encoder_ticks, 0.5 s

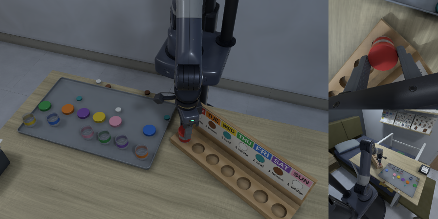R joints -18 38 89 0 52 -105, 493 139 73, 0 0 -100, -85 -53 -1, 45. Torso joints 505. Base. Camera 1118 302 871, -63 -24 -74, -34 94 -1
1847,2485,3059,2050,2644,856,45,505,0,0,2048

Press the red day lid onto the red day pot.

1847,2510,3066,2050,2612,856,37,505,0,0,2048
